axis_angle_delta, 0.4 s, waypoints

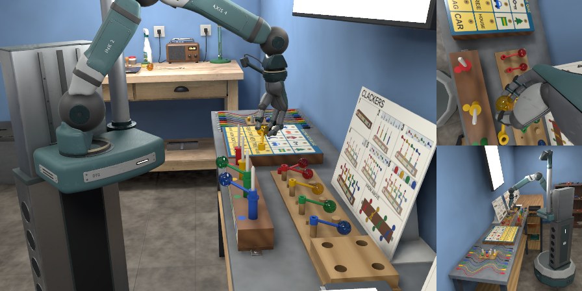R 315 401 194, -2 -57 -82, 6 82 -57, 26, tips 15 25 124, 24 66 126, 6 66 125. Base. Camera 1101 -461 541, -71 63 -32, 67 74 -2

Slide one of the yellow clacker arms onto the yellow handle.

position: -5.0 -4.6 2.8; rotation: -0.06 0.00 1.00 34.1; gripper: 1.2; thumb: 0.3 2.6 -0.8; index: -0.2 -1.5 -0.5; middle: -0.1 -1.3 -0.5
base: 0.0 0.0 0.0
